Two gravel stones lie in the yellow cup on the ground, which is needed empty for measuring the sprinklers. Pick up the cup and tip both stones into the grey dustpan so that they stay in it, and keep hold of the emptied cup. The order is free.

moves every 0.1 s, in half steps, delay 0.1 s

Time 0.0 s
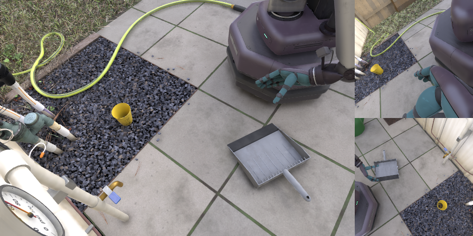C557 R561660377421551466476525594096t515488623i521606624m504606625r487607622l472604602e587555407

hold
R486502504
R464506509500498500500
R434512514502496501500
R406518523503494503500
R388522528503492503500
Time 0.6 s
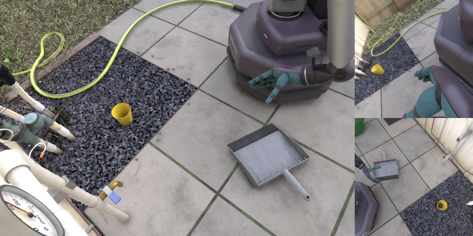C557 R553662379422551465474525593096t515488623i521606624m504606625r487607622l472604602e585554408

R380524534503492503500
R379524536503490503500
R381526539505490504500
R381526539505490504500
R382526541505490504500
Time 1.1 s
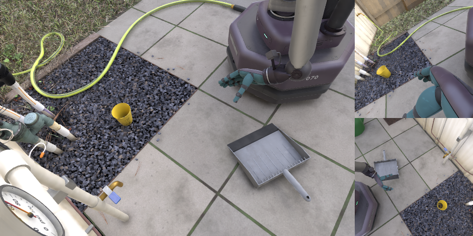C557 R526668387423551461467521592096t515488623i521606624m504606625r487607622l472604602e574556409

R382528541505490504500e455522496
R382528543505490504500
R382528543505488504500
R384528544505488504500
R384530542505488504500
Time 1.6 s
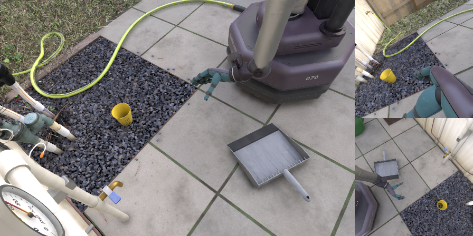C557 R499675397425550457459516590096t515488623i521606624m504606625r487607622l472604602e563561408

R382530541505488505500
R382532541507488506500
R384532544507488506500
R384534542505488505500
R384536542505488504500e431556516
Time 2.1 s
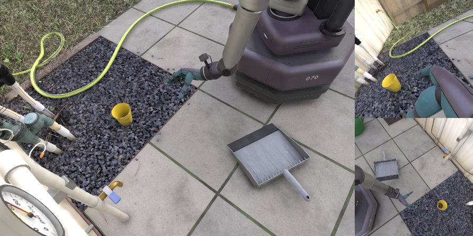C557 R473682406428550452450510586096t515488623i521606624m504606625r487607622l472604602e548570410

R383538539505488504500e432560518
R383538537505488505500
R384542535505488505500
R387546532505488505500
R395548526505488505500
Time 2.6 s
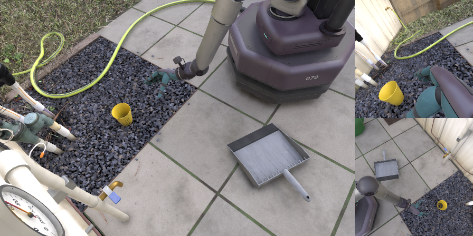C557 R447692416431550448442505581096t515488623i521606624m504606625r487607622l472604602e532584415

R408548517505490505500
R430544505503492503500
R451536496503494503500
R471524494
R487512494
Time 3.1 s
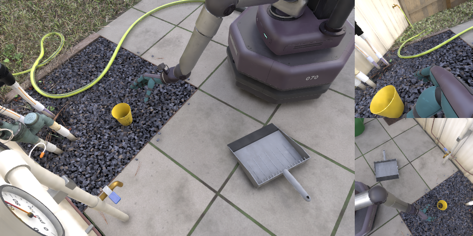C557 R430702418434550445436500577096t515488623i521606624m504606625r487607622l472604602e521599422

hold
hold
hold
hold
hold
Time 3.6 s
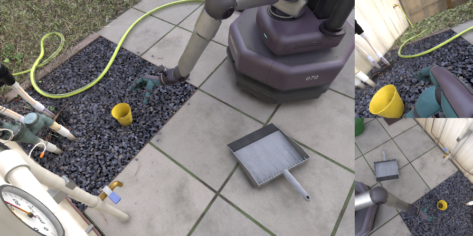C557 R429703418433550445436500577096t515488623i521606624m504606625r487607622l472604602e521602422

R500496500
Re504500495
R500496500
hold
hold
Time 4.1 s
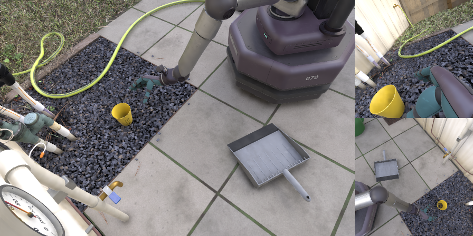C557 R429703418434550445436500577096t515488623i521606624m504606625r487607622l472604602e521602421

R488504484
R476512468
R460524451
R449532444
R442540442
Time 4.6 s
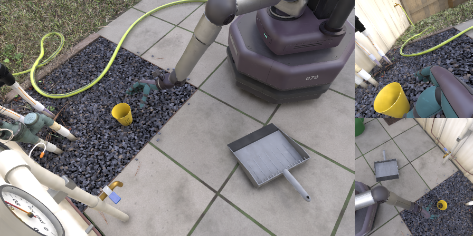C557 R424706412434550445436500577096t515488623i521606624m504606625r487607622l472604602e521606420

R441542444
R449538452
R459530461
R470520473500498500500
R479514479
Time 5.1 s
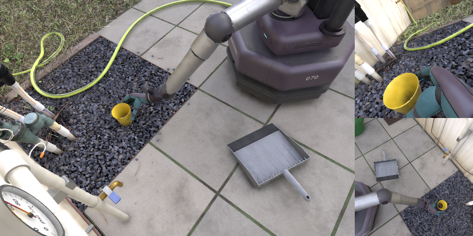C557 R412715401434550445436500577096t515488623i521606624m504606625r487607622l472604602e520623420

R489506488
R495502495
hold
hold
hold
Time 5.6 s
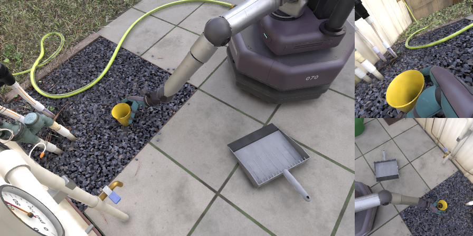C557 R410716399434550444435500576096t515488623i521606624m504606625r487607622l472604602e520628421

hold
hold
R499498502
hold
hold
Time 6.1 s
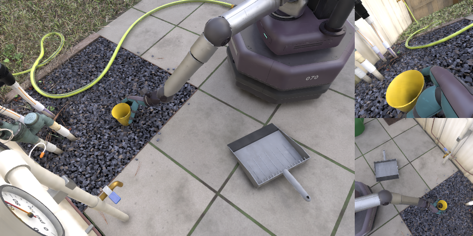C557 R410716399434550444435500576096t515488623i521606624m504606625r487607622l472604602e520628421

hold
Rt500505501i500495501m500495500r500495500l500497502
hold
Rt500505501i500493501m500495500r500495500l500497502
Rt500506500i500495500m500495500r500495500l500496502
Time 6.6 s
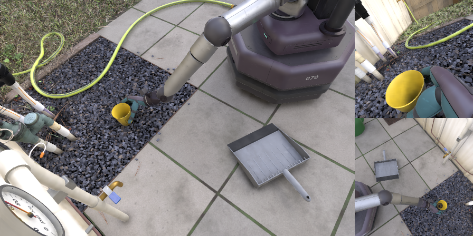C557 R410717399434550444435500576094t515493624i521601625m504602625r488602622l472602604e520628421

Rt500506500i500495500m500495500r500495500
Rt500505500i500496500m500495500r500495500l500497501
Rt500505500i500495500m500495500r500495500
Rt500506500i500496500m500495500r500495500
Rt500506500i500496500m500495500r500495500l501490503
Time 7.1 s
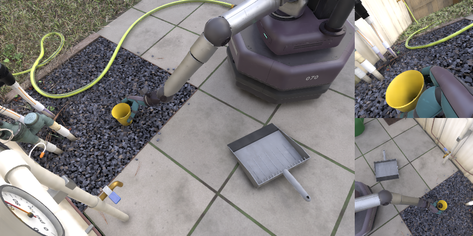C557 R410717399434550444435500576077t515501624i521592626m504594625r488594622l472597606e520628421

Rt500501500i500501500m500495500r500495500l501485503
R500496500m500495500r500495500
Rt500501500i500499500m499500500r500496500l500494501
Rt500508500i500496500m500499500l500504501
Rt500514501i500494501m500498500
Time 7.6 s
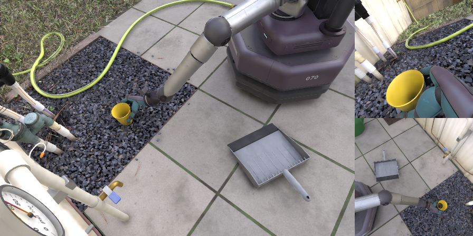C557 R410716399434550444435500576074t515502624i521592625m504590625r488587622l473582609e520628421

Rt501517500i500492501m501496500
Rt501515500
Ri500491500m500495499r500499500
hold
hold
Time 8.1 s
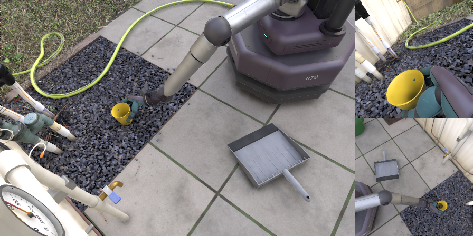C557 R410716399434550444435500576070t515506625i521591626m504590625r488586622l473587610e520628421

hold
R506476500e504480487
R516452496e511448476
R539426488500498500500
R565416483500496500500
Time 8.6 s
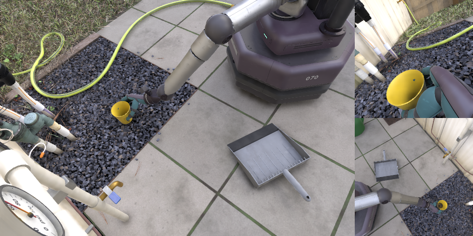C557 R411711398434550444435500576069t515506625i521591625m504590625r488586622l473587610e521624419

R593422474500488500500
R608434471500482500500
R617450469500476500500
R619460468498472499500
R621468468498468499500e528430498
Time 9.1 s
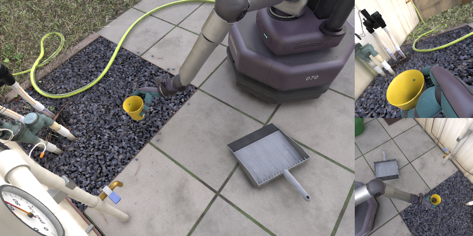C557 R433696392441550437427500568069t515506625i521591625m504590625r488586622l473587610e528599413

R622474466499468498500
R623478464500468494500
R623480464499468489500
R622484466501466484500
R622486466501466482500e523446513
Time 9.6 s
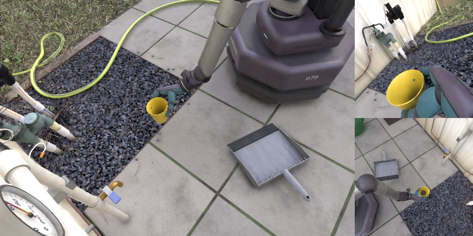C557 R461691383460552424413504549069t515506625i521590625m504590625r488586622l473587610e534584413

R623490464502466480500e524450511
R623492464502468478500
R623494464504468478500
R621494464507468477500
R623496462509468477500e526460510
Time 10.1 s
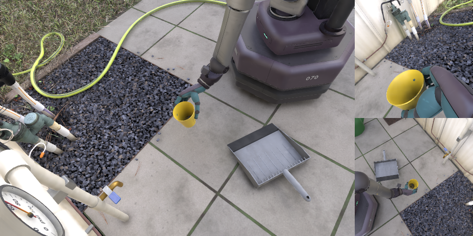C557 R490690375489558419405518526069t515506625i521590625m504590625r488586622l473587610e539572416

R621496464509470477500e529464506
R621500464510472478500e530468502
R621500462511472476500e528470504
R621502462513474477500e529474502
R623504462515474475500e529478500
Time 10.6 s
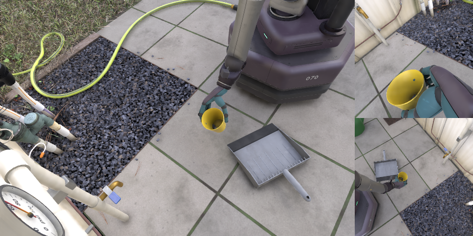C557 R519690366518563425406535506069t515506625i521590625m504590625r488586622l473587610e546564417

R621504462515476475500e530480496
R621504462517476476500
R621506462519478476500
R622508460520480474500
R622510460522484475500
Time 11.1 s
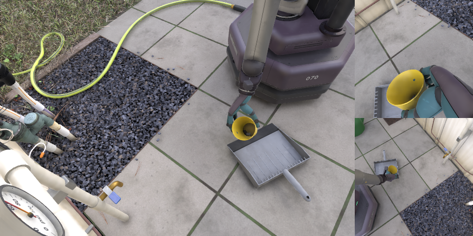C557 R547692357543566439415552496069t515506625i521590625m504590625r488586622l473587610e553560415

R621510462522486475500
R612510465521490477500
R596510471521494479500
R573510477518496482500
R552506484512498487500
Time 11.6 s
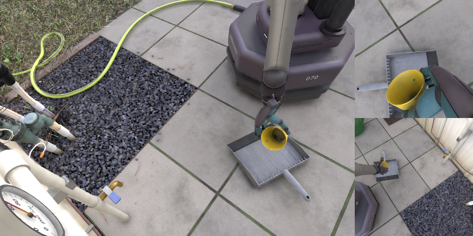C557 R573694349560565454426567499069t515506625i521591625m504590625r488586622l473587610e560561410

R530502490
Ri499492500m501496500
hold
hold
hold
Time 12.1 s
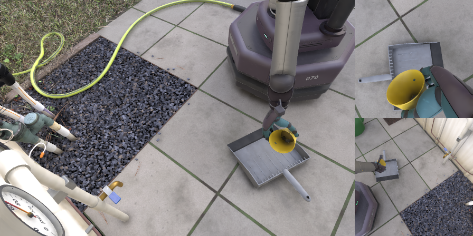C557 R578695347563564457429571502069t515506625i521590625m504590625r488586622l473587610e562562407

hold
R499504502509498492500
R498510501516498486500
R498516501523498477500
R498520499527500472500e435546502
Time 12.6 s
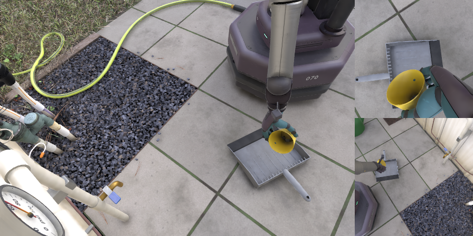C557 R578696348567563461433574506069t515506625i521590625m504590625r488586622l473587610e559564408

R498524501530500469500e432558499
R498526501532500470500
R498528501532500470500
R499528502530500469500
R499528504530500469500
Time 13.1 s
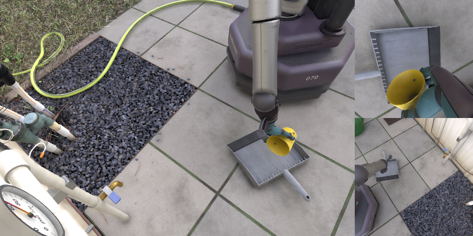C557 R578702348581553475453585525069t515506625i521591625m504590625r488586622l473587610e546576407

R499524504530500469500
R499520502526498474500
R498516501521500477500
R500510500518500482500
R499508502515500484500
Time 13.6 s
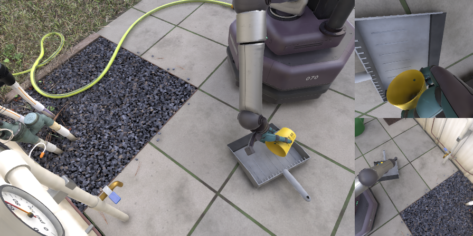C557 R578707349591538484471586542069t515506625i521591625m504590625r488586622l473587610e540591404

R500504500515500485500
R498504499515500485500
R499502498515500485500
R500502500515500484500
R500502500515500484500
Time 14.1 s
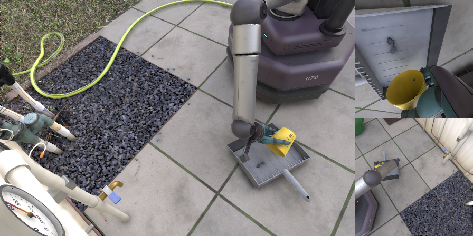C557 R578707349595528488482583552069t515506625i521591625m504590625r488586622l473587610e538600402

R500500500515500485500
R501500498515500485500
R502500501515500485500
R500500500
hold
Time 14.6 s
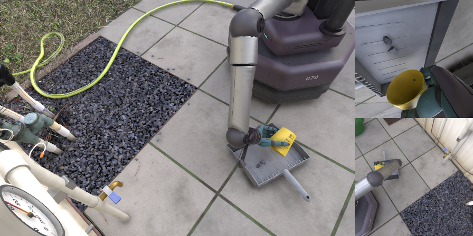C557 R579707350598518491492578562069t515506625i521591625m504590625r488586622l473587610e538610400

hold
hold
R500490500493498504500
R502482499483496508500
R503470497471492513500
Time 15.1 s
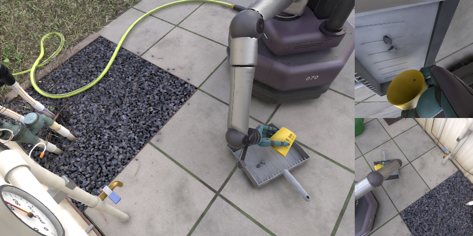C557 R578707349598518491491579560069t515506625i521591625m504590625r488586622l473587610e538610400

R504466495466492515500
R502462494462492518500
R502464494462492518500
R502464494462490518500
R504466495462490518500
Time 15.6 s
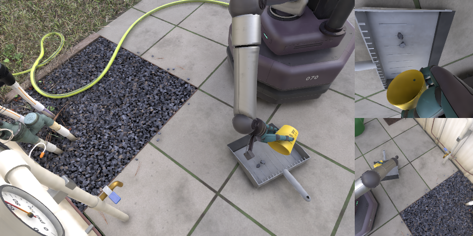C557 R579700348596528491477590536069t515506625i521591625m504590625r488586622l473587610e537595405

R504466495462490518500
R503468497462490518500
R504470495462492518500e492454535
R503472497462492518500
R503472497460492518500
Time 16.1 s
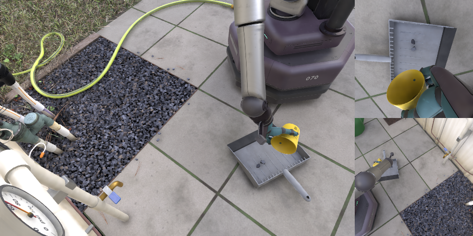C557 R579693347591539488462592506069t515506625i521591625m504590625r488586622l473587610e537582411

R503472497460490518500
R504474495462490518500
R504476495462490518500
R503478497462492518500
R503480497462492518500
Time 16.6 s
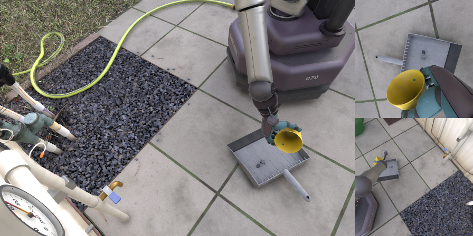C557 R580688345586547482450583475069t515506625i521591625m504590625r488586622l473587610e535574419

R505482497462492518500
R505484497460490518500
R503484497460490516500
R503486497460492516500
R503486497462492518500
